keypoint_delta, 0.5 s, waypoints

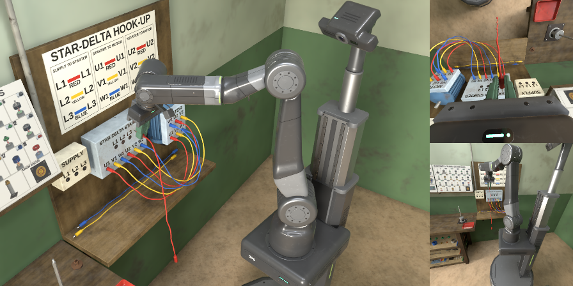R -228 726 1098, -24 96 15, -54 -1 -84, 11. Base. Camera 1903, 0 57 82, 100 0 0

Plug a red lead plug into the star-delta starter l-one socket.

R443597573525508472537508492 B500500500
